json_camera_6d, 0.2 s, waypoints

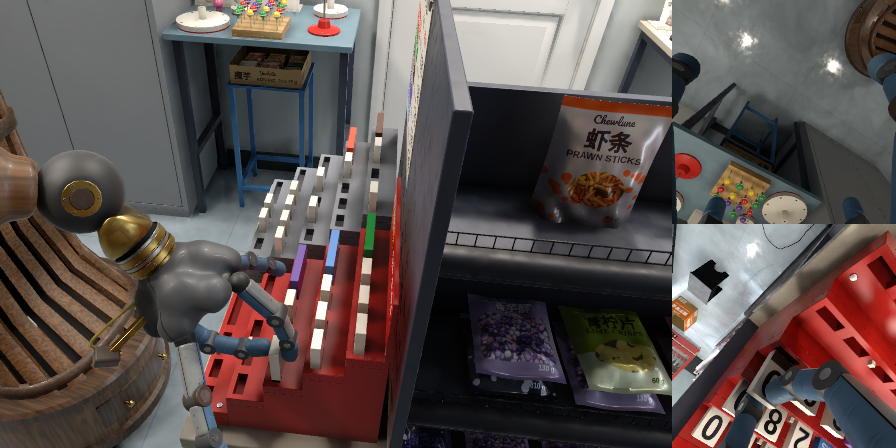R -90 161 649, 57 68 46, 11 -62 78, 195, tips 0 -142 158, -10 1 161, 0 140 160, -31 0 185. L -202 -710 1302, -4 78 62, -29 59 -75, 195, tips 0 110 179, 110 0 179, 0 -110 179, -110 0 179. Camera 665, 4 -78 -62
{"right": {"position": [-0.090, 0.161, 0.649], "rotation": [-0.814, 0.396, 0.425, 0.108, -0.615, 0.781], "gripper": 0.195, "thumb": [0.000, -0.142, 0.158], "index": [-0.010, 0.001, 0.161], "middle": [0.000, 0.140, 0.160], "ring": [-0.031, 0.000, 0.185]}, "left": {"position": [-0.202, -0.710, 1.302], "rotation": [0.955, 0.211, -0.208, -0.294, 0.587, -0.754], "gripper": 0.195, "thumb": [0.000, 0.110, 0.179], "index": [0.110, 0.000, 0.179], "middle": [0.000, -0.110, 0.179], "ring": [-0.110, 0.000, 0.179]}}

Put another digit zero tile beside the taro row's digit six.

{"right": {"position": [-0.090, 0.160, 0.651], "rotation": [-0.826, 0.383, 0.414, 0.108, -0.613, 0.783], "gripper": 0.195, "thumb": [0.000, -0.142, 0.158], "index": [-0.012, 0.000, 0.160], "middle": [0.000, 0.140, 0.161], "ring": [-0.028, -0.001, 0.183]}, "left": {"position": [-0.202, -0.710, 1.302], "rotation": [0.955, 0.210, -0.209, -0.294, 0.586, -0.755], "gripper": 0.195, "thumb": [0.000, 0.110, 0.179], "index": [0.110, 0.000, 0.179], "middle": [0.000, -0.110, 0.179], "ring": [-0.110, 0.000, 0.179]}}
